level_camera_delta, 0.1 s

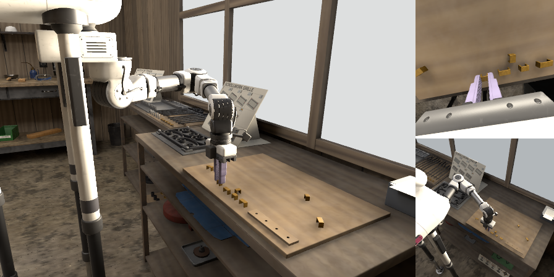R 43 391 882, 0 100 0, 48 0 -88, 16. Base. Camera 434, 0 28 96, 100 -1 0

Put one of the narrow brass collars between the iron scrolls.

R497476507500500500484 B500500500
